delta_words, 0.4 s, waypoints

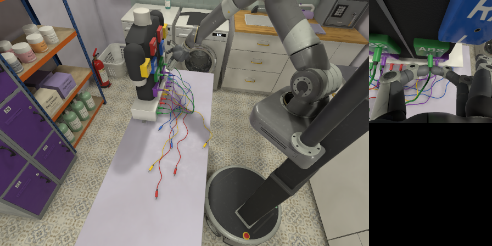R -81 670 1039, -60 79 16, 14 -9 99, 1, tips 0 -14 157, 30 111 168, 0 10 159, -30 111 167. Base. Camera 887, 3 76 64, 100 -3 0

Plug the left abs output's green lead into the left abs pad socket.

R left 17 near 1 tipaway 0 close 1t500518489i500489506m500472480r500488507 B500500500
